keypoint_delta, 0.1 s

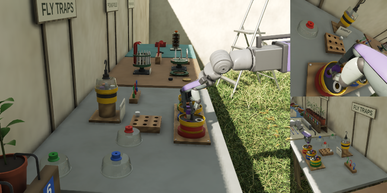R 170 402 1091, 0 100 0, -74 0 67, 1, tips 15 32 121, 16 63 122, 7 32 71, -8 29 65, -17 31 57. Base. Camera 521, 0 30 95, 100 0 0

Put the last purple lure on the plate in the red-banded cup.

R499501499497500504504500498t502513496i502487497m500500500r500500498l501500501 B500500500
